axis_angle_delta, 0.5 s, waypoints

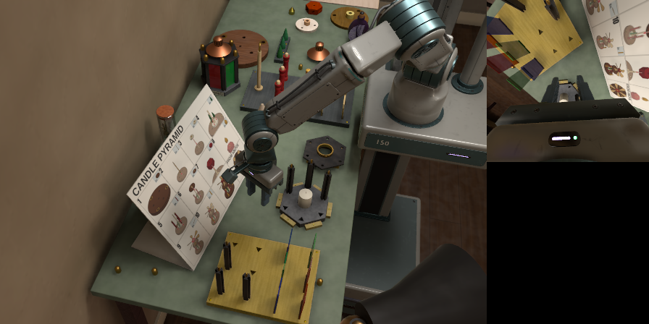R 444 -354 179, 0 0 -100, -51 -86 0, 35. Base. Camera 1154 -212 1145, -63 -16 -76, -24 97 0

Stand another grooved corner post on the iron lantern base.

position: 11.7 -4.5 -1.9; rotation: -0.79 -0.54 0.30 0.1; gripper: 3.4
